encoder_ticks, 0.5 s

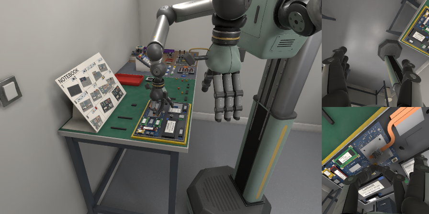R joints 78 20 -109 91 -67 -12 -58, 480 -79 49, 0 0 -100, -78 -62 0, 0, tips 0 -8 145, 23 92 138, 0 6 144, -23 91 138. L joints 150 65 -138 128 -84 22 -126, 396 362 360, 0 0 -100, 1 -100 0, 126, tips 0 76 145, 23 -74 147, 0 -74 147, -23 -74 147. Torso joints 889. Base. Camera 615 798 620, -14 -84 -52, -99 17 0
2939,2273,805,3081,1290,1916,1387,0,0,-8,145,23,92,138,0,6,144,-23,91,138,3756,2791,474,3503,1095,2299,616,126,0,76,145,23,-74,147,0,-74,147,-23,-74,147,889,0,0,2048

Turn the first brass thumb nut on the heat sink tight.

2860,2288,909,3053,1224,1855,2070,0,0,-5,144,23,92,138,0,2,145,-23,91,138,3755,2789,474,3500,1096,2300,615,126,0,76,145,23,-74,147,0,-74,147,-23,-74,147,888,0,0,2048
